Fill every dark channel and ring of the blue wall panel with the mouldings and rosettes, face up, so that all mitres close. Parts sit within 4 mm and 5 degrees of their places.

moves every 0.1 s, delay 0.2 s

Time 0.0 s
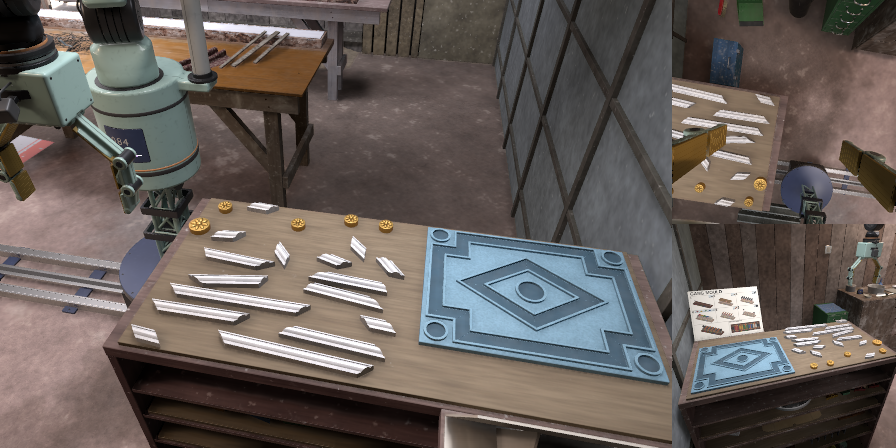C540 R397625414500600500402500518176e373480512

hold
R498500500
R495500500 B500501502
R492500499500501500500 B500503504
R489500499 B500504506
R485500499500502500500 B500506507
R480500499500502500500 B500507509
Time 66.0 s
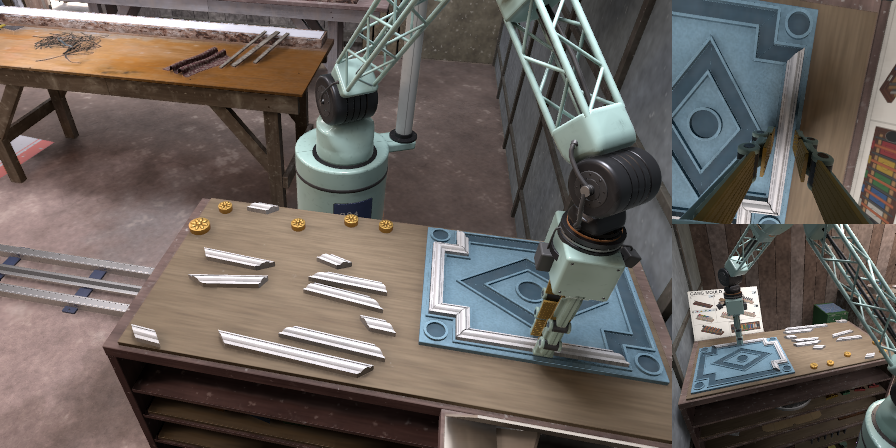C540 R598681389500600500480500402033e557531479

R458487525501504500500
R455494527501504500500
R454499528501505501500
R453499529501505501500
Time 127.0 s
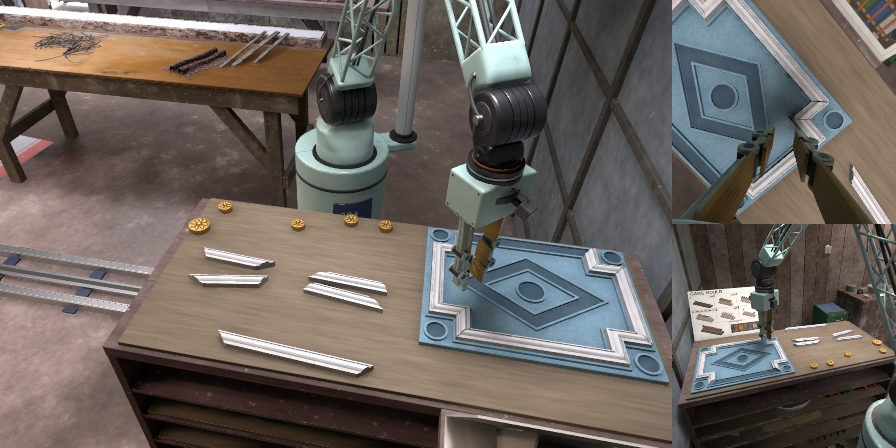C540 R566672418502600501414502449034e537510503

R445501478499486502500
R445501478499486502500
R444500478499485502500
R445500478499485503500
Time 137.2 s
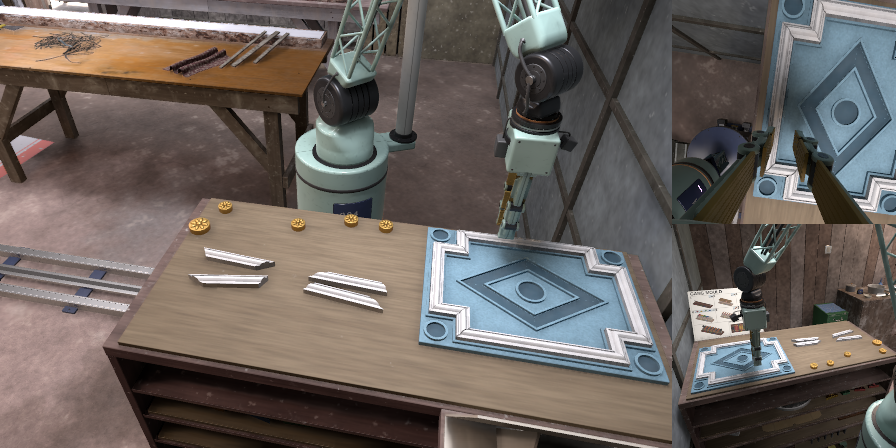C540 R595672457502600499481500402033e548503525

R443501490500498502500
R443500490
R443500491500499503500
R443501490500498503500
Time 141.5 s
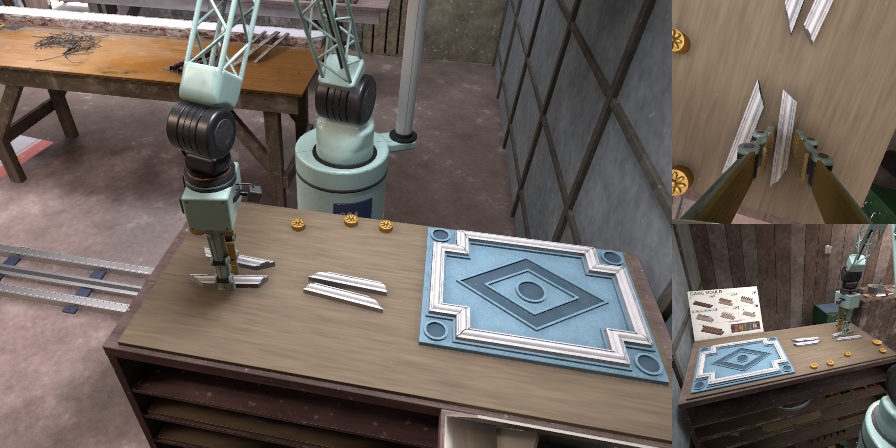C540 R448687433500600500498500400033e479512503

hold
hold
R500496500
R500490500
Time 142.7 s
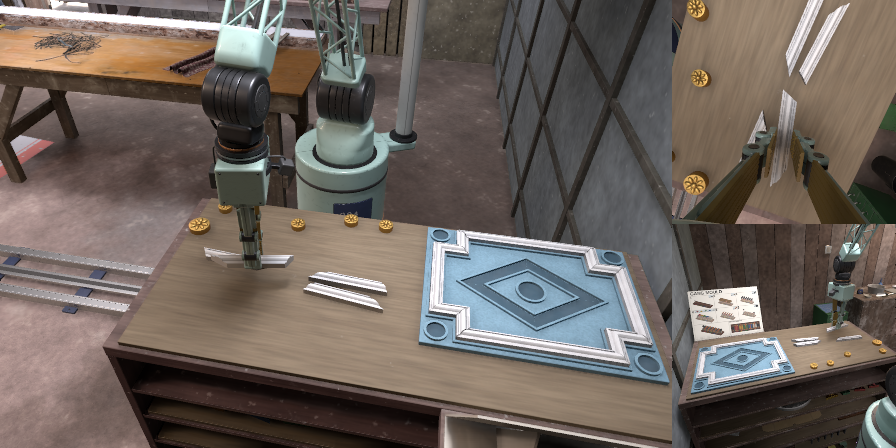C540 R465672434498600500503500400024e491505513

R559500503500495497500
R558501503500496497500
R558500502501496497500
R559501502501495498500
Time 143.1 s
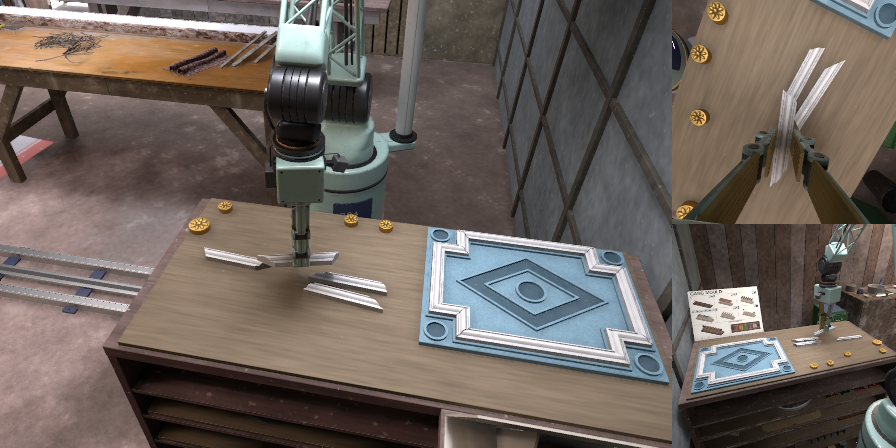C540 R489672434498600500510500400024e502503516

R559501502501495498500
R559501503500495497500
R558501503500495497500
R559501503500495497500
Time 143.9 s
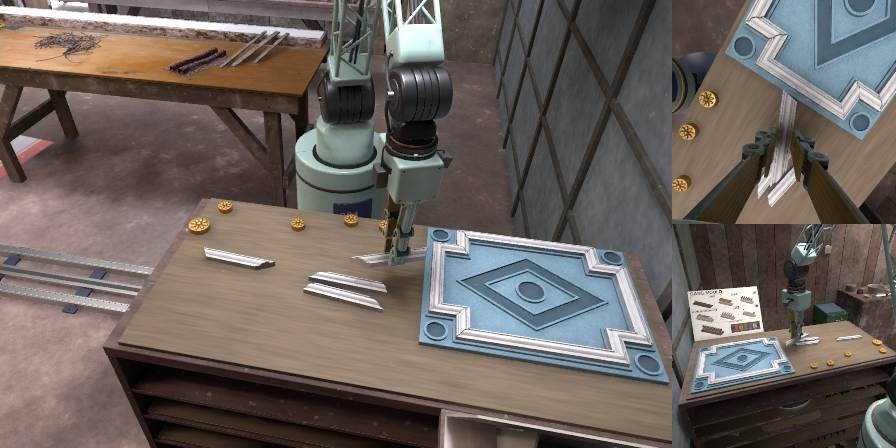C540 R537672436497600500523500403024e522502517

R559500503500495497500
R559500503500495497500
R559500502500495497500
R558502502501495497500
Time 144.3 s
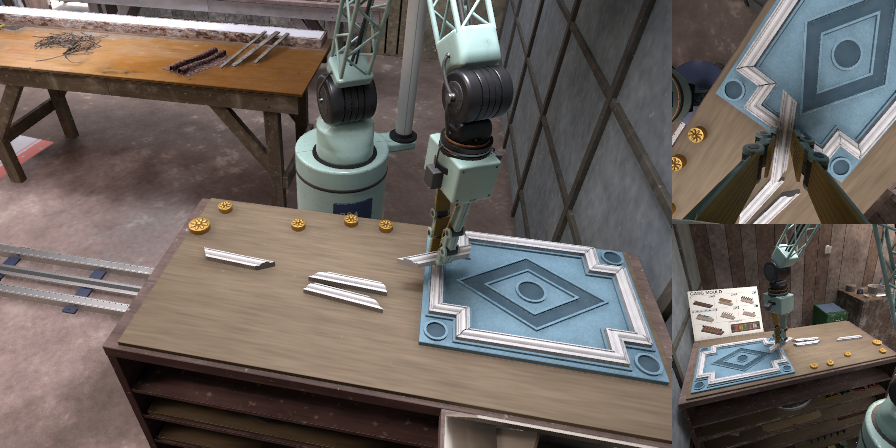C540 R561672437498600500530500405024e532504516

R555504502501495498500
R549507502500496498500
R537512501500497497500
R524515500500498497500
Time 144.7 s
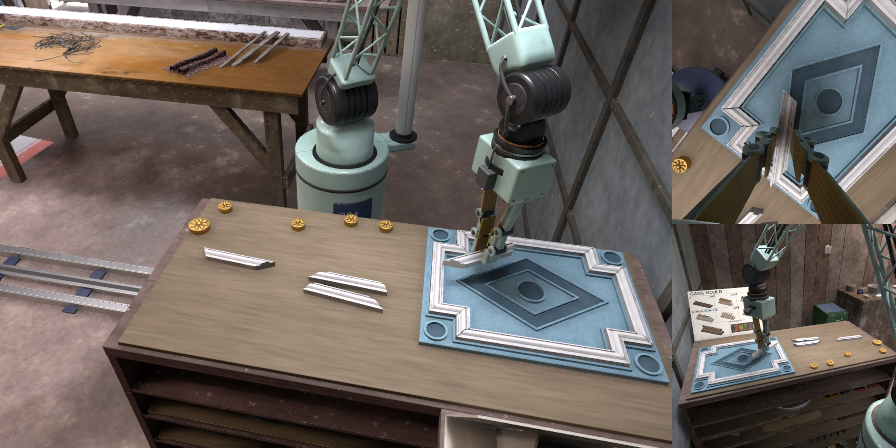C540 R584673438498600500536501407024e544507514

R511514499
R503509499
R500503500
hold
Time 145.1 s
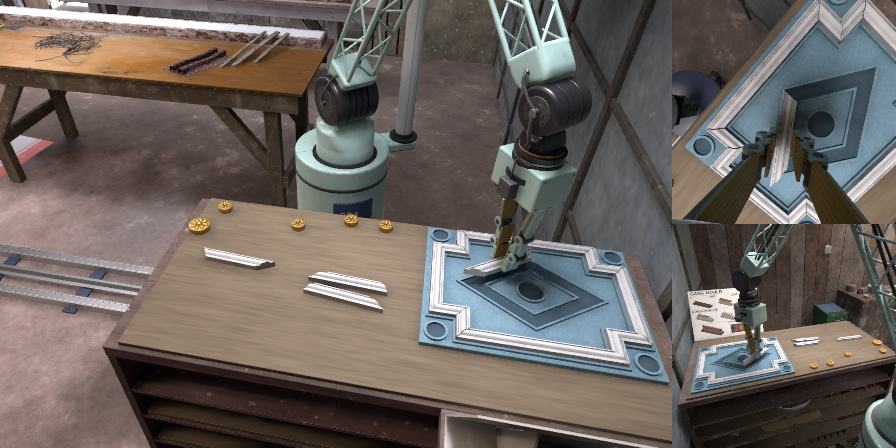C540 R592678438500600500539500408024e550510510

R500500500
hold
hold
R500502500
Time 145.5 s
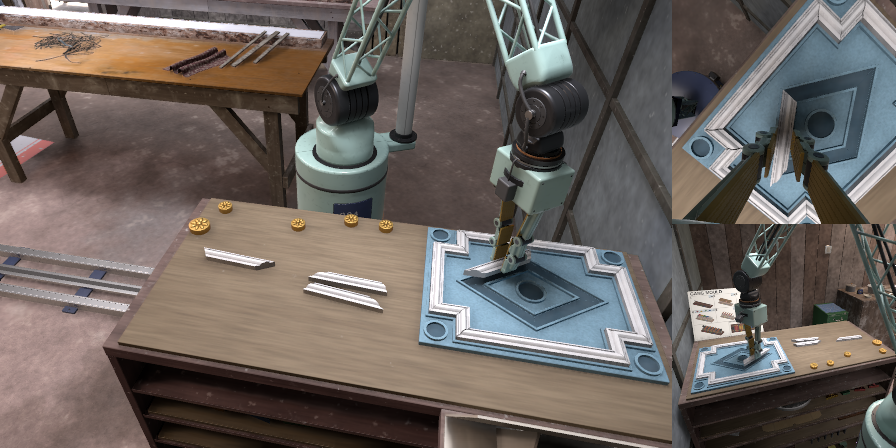C540 R593678438500600500539500408024e550510510

R500505500
R500506500
R500506500
R500506500
R500506500
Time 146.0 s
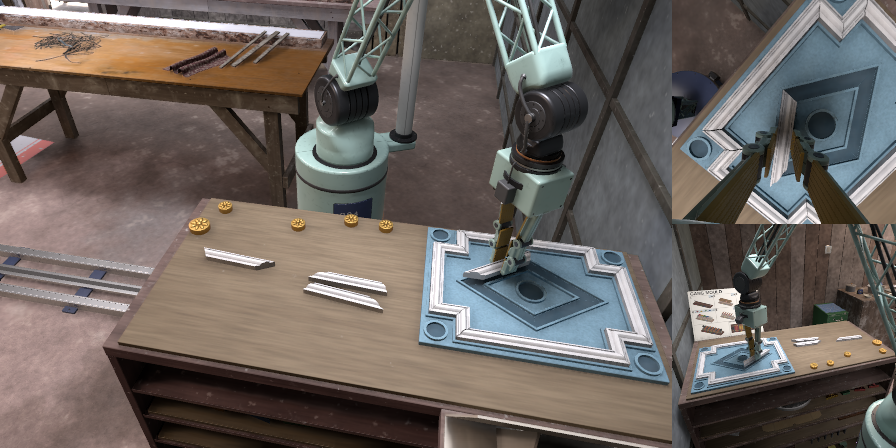C540 R593680438500600500539500408024e551511509

R500506500
R500505500
R500506500
hold
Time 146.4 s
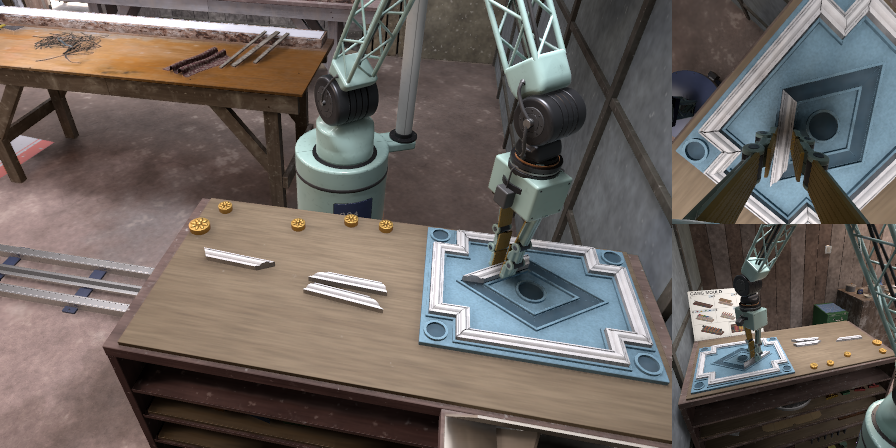C540 R593682438500600500539500408024e552512507

hold
R500500500
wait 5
R500500500500500500510
R500500500500500500509
hold
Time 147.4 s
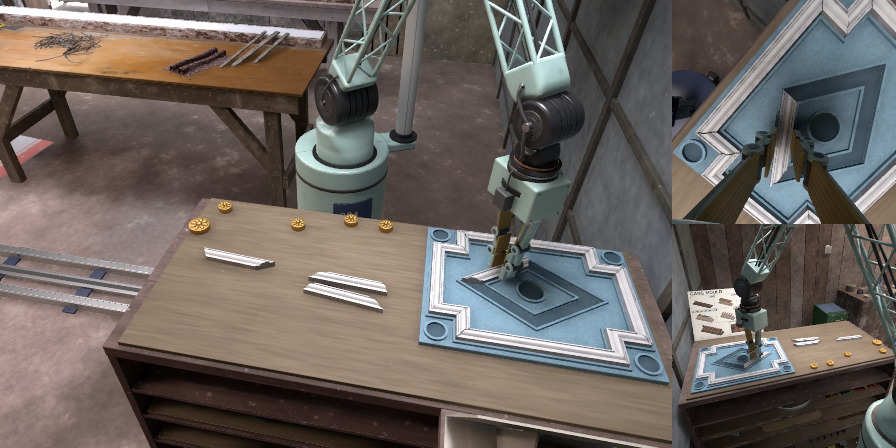C540 R593684438500600500539500408024e552512506

hold
R500499500
R500495500
R498488500
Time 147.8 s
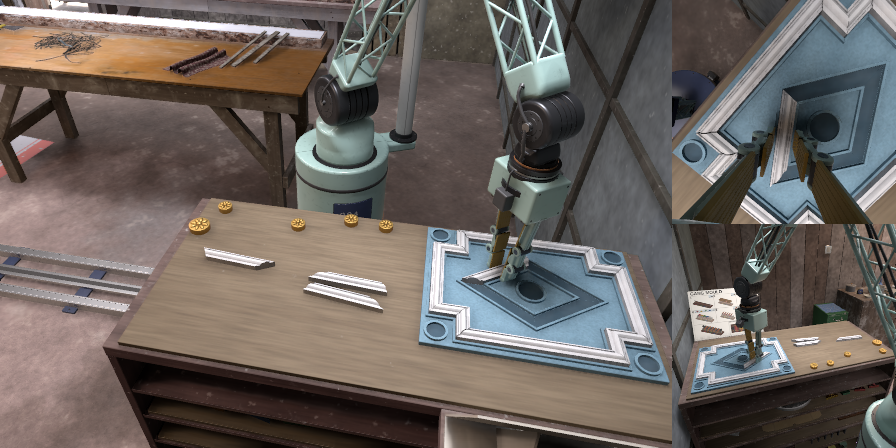C540 R593684438500600500539500408033e552512506

R495479499500501500500
R486475498500504500500
R469478496500509500500
R454484494500512500500
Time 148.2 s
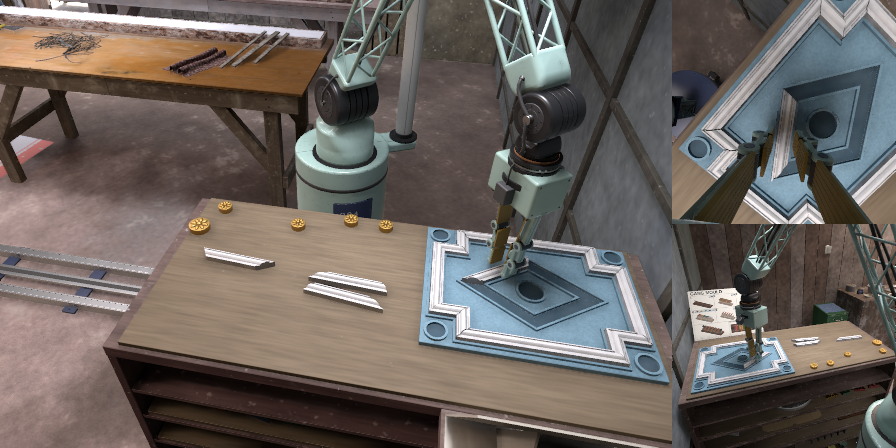C540 R592679437500600500538500408033e550510509

R446492493501514500500
R444497493501515501500
R443501493500516502500
R443501493500515502500
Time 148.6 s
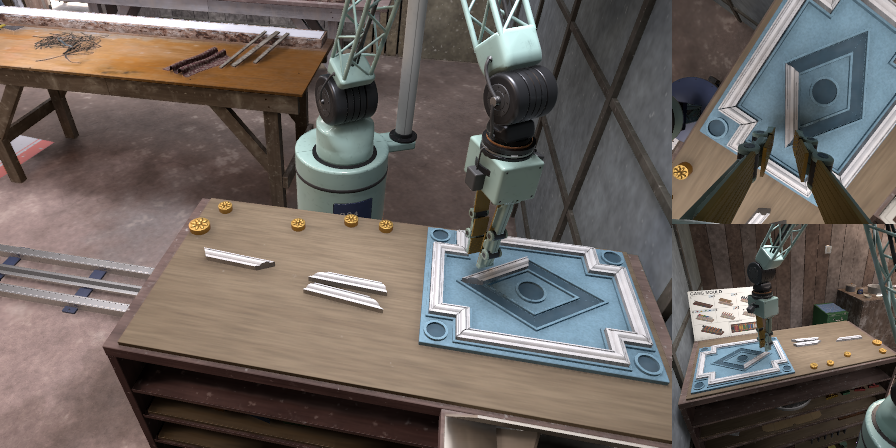C540 R575672436502600500524499403033e539506514

R443500493500515502500
R443500493500515502500
R443501493500515503500
R444503492500515503500
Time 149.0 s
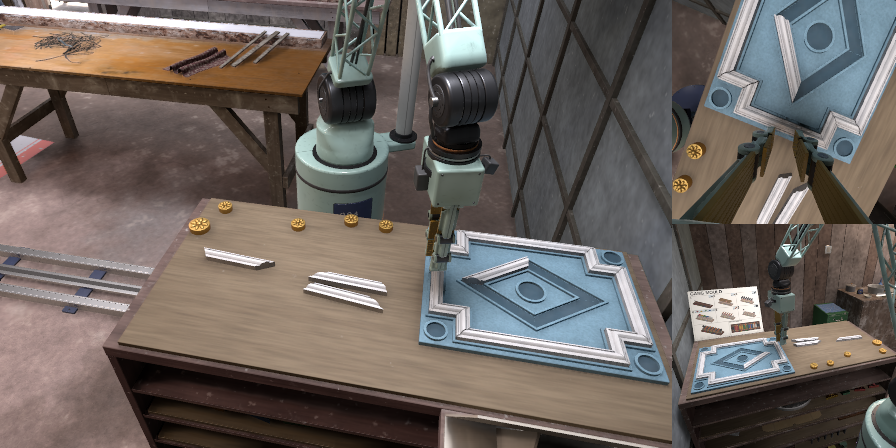C540 R552672433502600500502500400033e528504514

R449508493500514503500
R458513495500511503500
R473520497500507503500
R486520498500504502500
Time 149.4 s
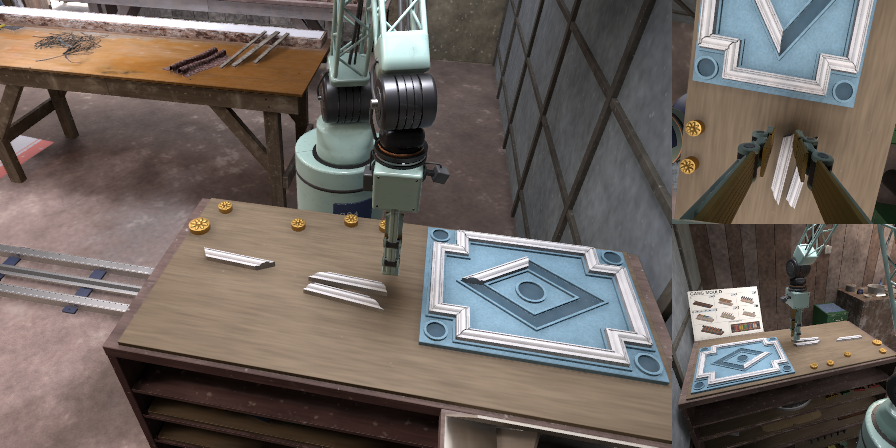C540 R529673430502600500481501402033e519504512

R495514500
R499507499
hold
R500501500
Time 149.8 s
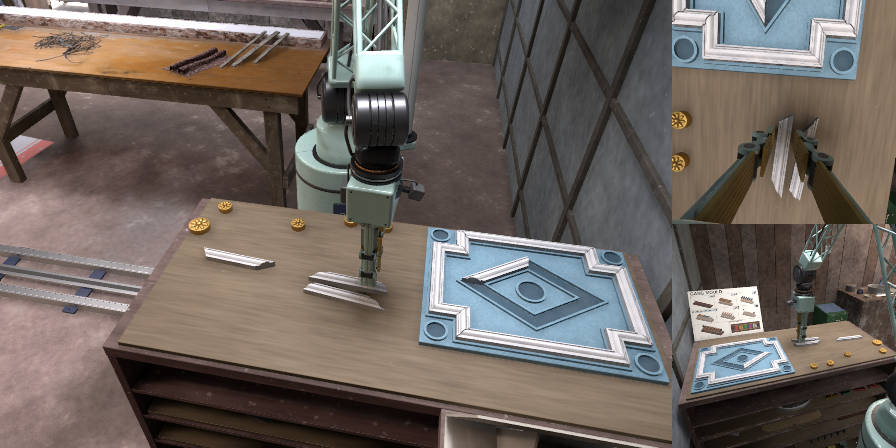C540 R521680430501600501474501404033e516507506

hold
hold
R500505501
R500510502
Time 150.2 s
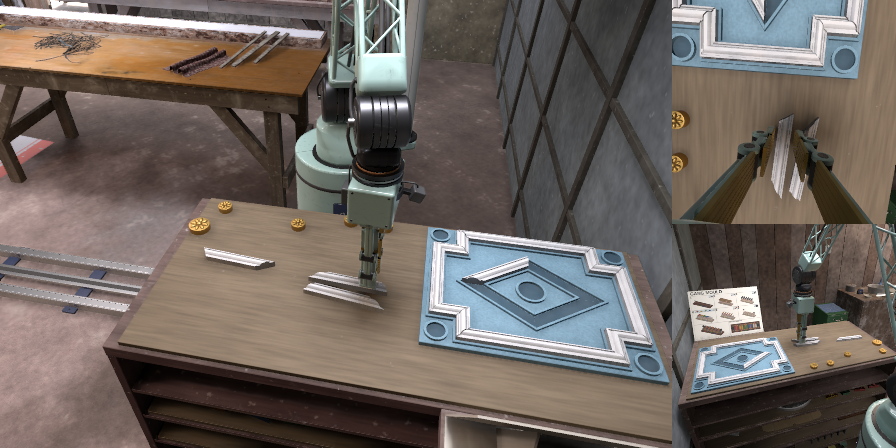C540 R522681430500600500474500404033e516507506

R501513501
R501512500
R500509500
R499506500
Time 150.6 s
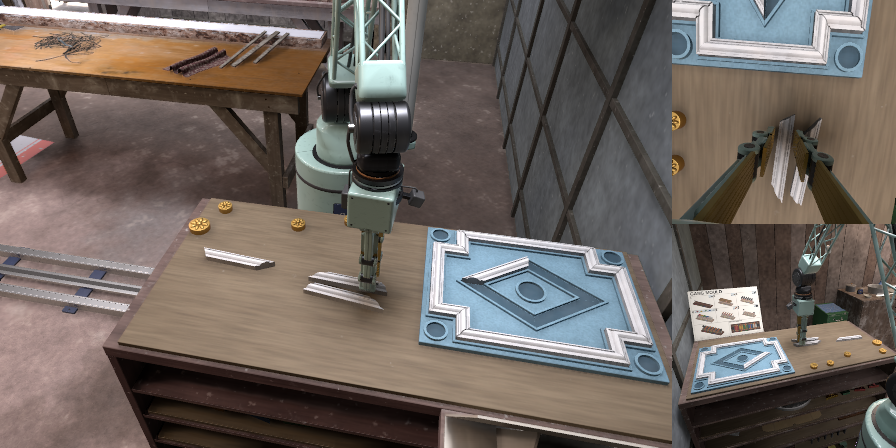C540 R522684430500600500474500403033e517508504

hold
hold
hold
R500500500500500500482
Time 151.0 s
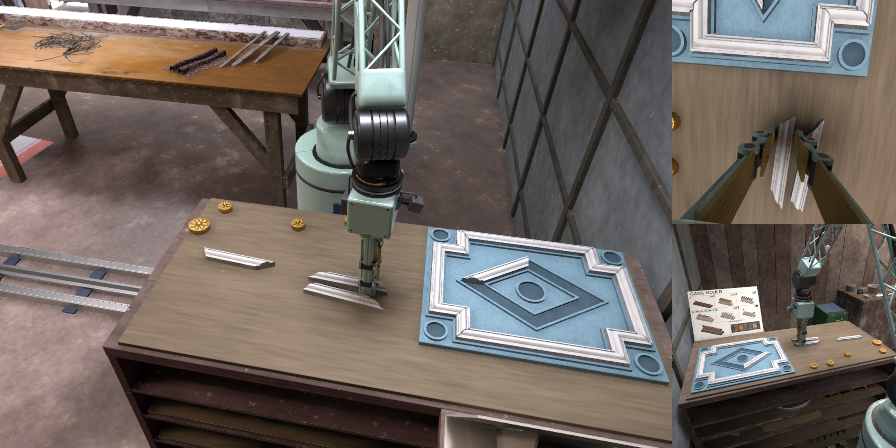C540 R522687430500600500474500403033e517509502

hold
hold
hold
hold
hold
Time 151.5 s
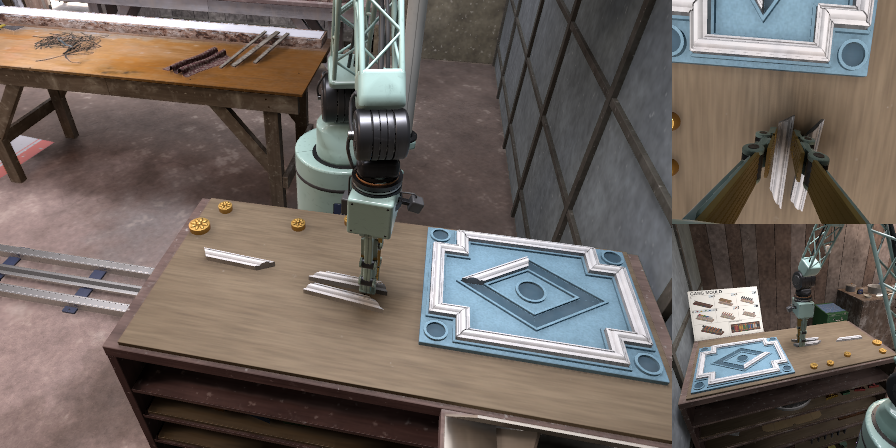C540 R522687430500600500474500403024e517509502

hold
R500496500
R501491500
R502482500
R506475498500501500500
R518472495500504500500
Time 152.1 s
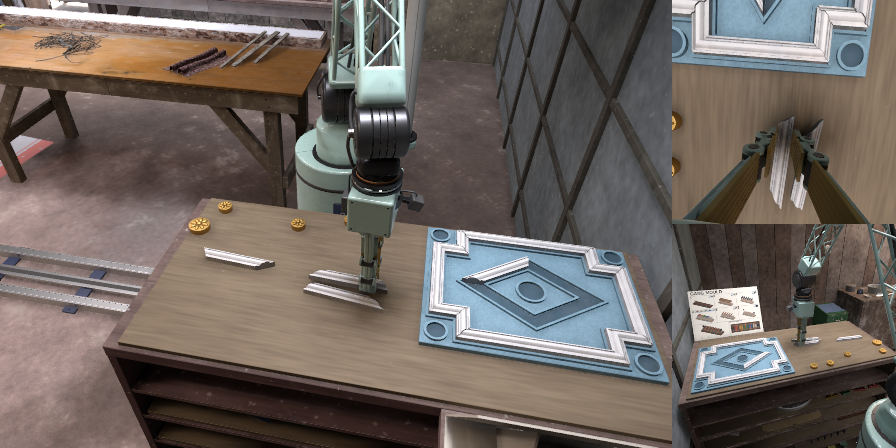C540 R522684430500600500474500404024e517507505

R533474491500507500500
R544483488501509500500
R549490487501510500500
R551497486500510499500
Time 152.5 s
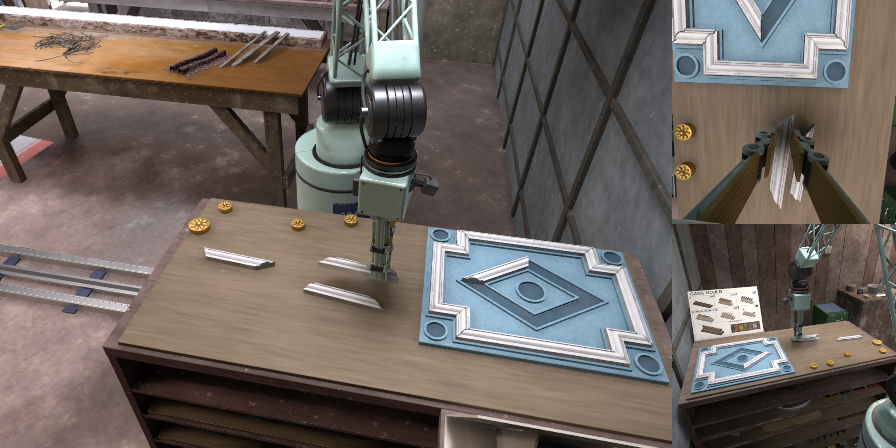C540 R529675428500600500469500405024e519505510

R552500487500510498500
R552501487499511498500
R552501486499511498500
R551501487499511498500
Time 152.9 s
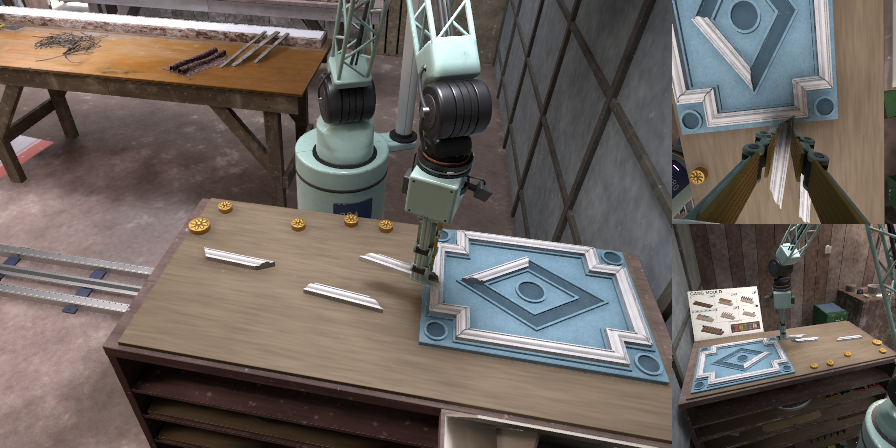C540 R549672423498600501455500411024e529508506

R552501486499510498500
R552501486500510498500
R551502486499510498500
R548504487499510498500
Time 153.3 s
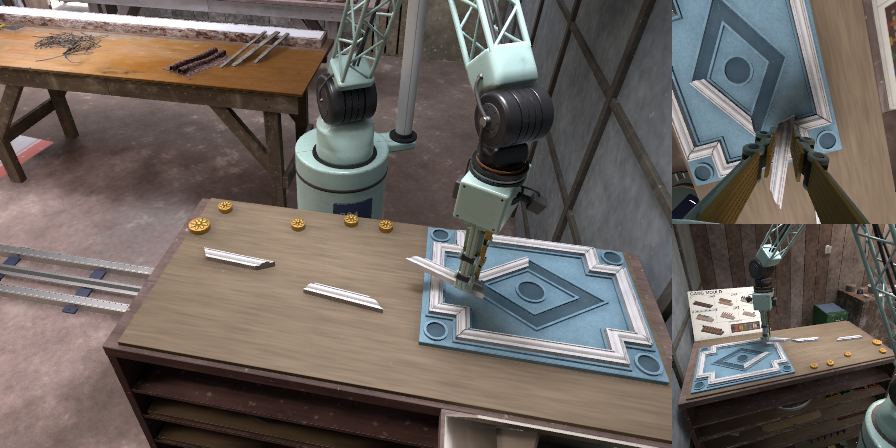C540 R570672417498600500442499419024e540512502

R544507489499509498500
R532512491499507498500
R519517494
R507513498499502498500
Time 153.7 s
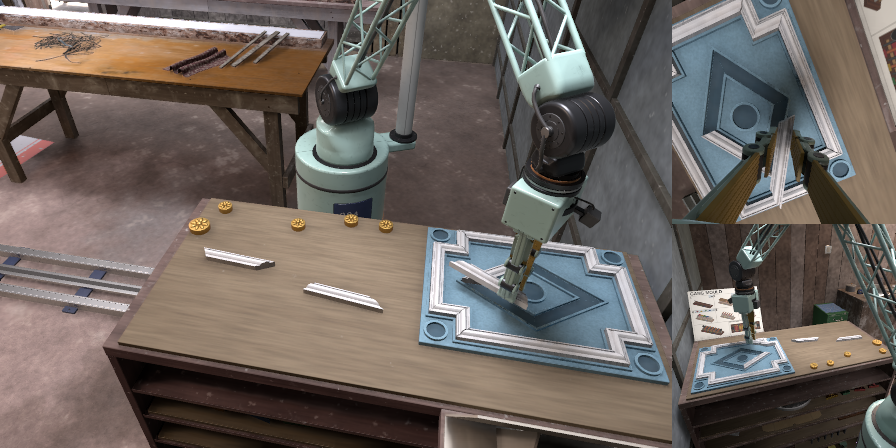C540 R590673411498600500431499428024e550517496

R502508499
R500502500500500499500
hold
hold
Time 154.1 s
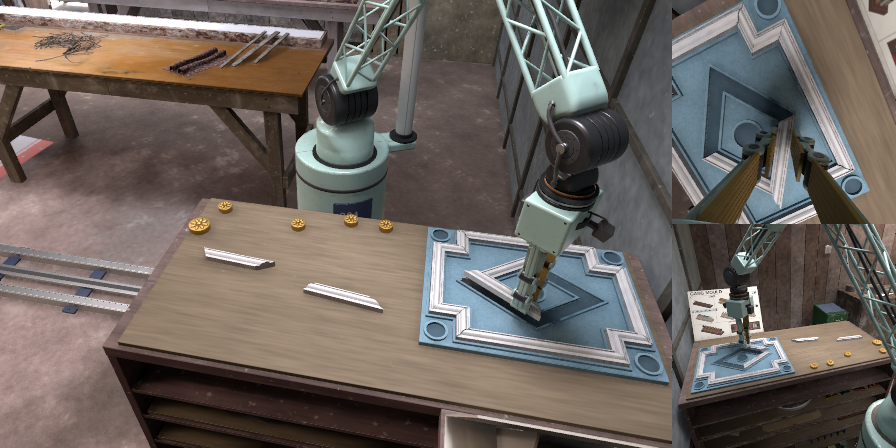C540 R595678410500600499428500430024e553520493

R500500500
hold
R500503500
R500505500
R500506500
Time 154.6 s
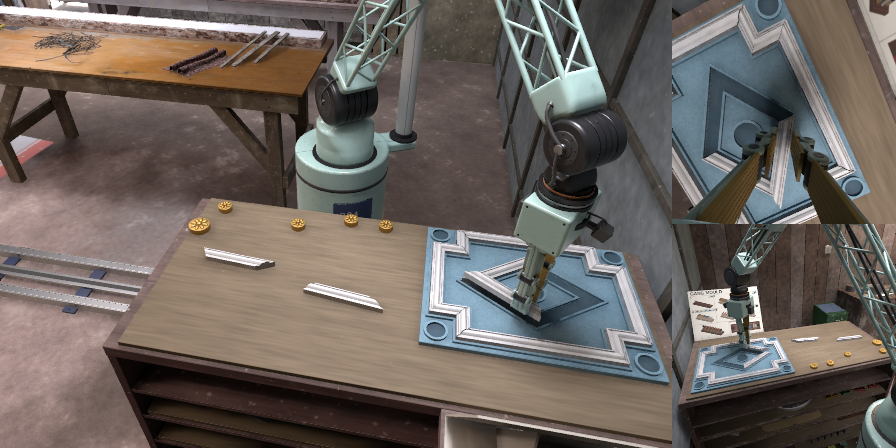C540 R595678410500600500428500430024e553520493

R500505501
R500506501
R500506502
R500506501
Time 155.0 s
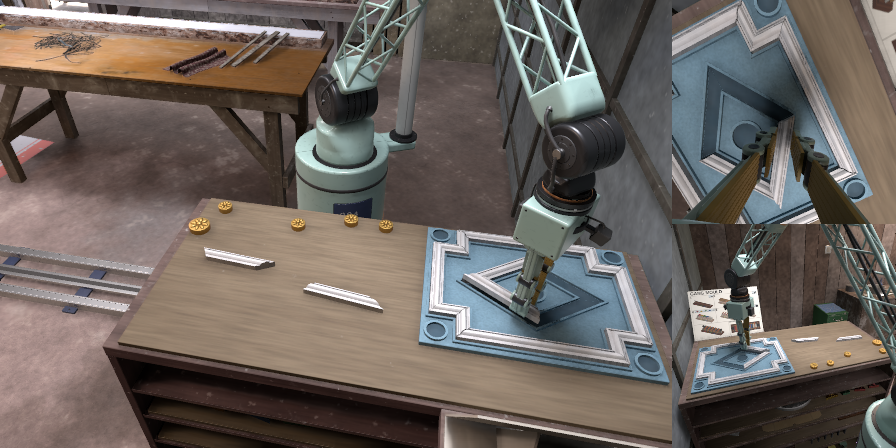C540 R595680410500600500428500430024e554521492

R500506501
R500506500
R500504500
hold
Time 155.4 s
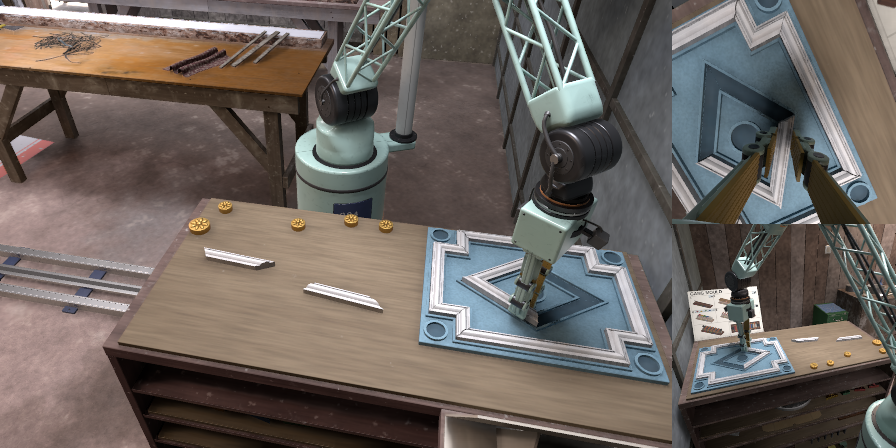C540 R595683410500600500428500430024e555522490

hold
hold
R500501500500500500510
hold
hold
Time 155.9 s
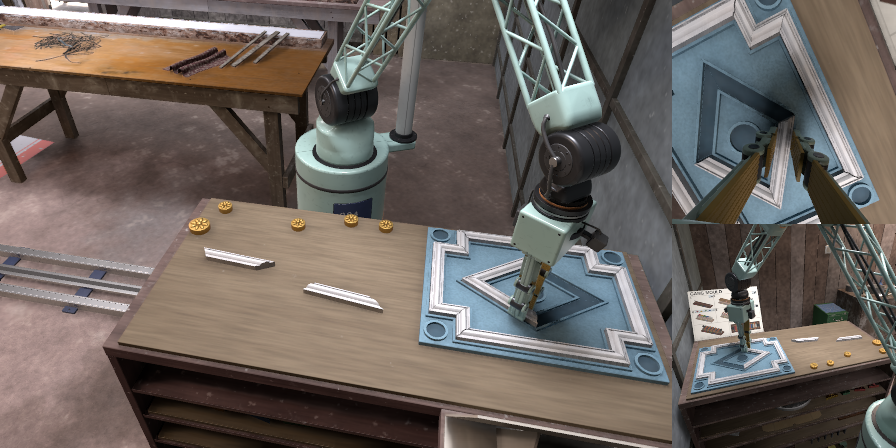C540 R595684410500600500428500430026e555522490

hold
hold
R500496500
R500492500
R497484500
